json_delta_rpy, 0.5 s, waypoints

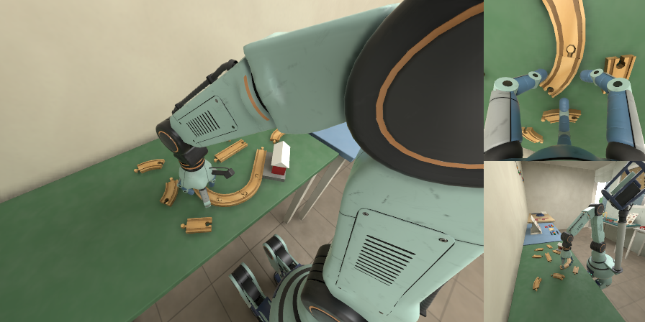R 375 94 34, 2 0 -100, -31 95 -1, 59, tips 0 -39 147, 31 19 146, -33 18 146. Base. Camera 84 163 504, 52 -40 -76, -61 -79 0

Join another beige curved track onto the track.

{"arm": {"position": {"x": 54.9, "y": 20.0, "z": 34.8}, "rotation": {"roll": 19.3, "pitch": -17.9, "yaw": -32.2}, "grip": 0.47, "thumb": {"thumb_x": 0.0, "thumb_y": -2.7, "thumb_z": -1.0}, "index": {"index_x": 3.8, "index_y": 2.3, "index_z": -0.1}, "middle": {"middle_x": -2.6, "middle_y": 2.5, "middle_z": -0.1}}, "base": {"forward": -0.1, "left": -0.1, "turn_left": 0.0}}
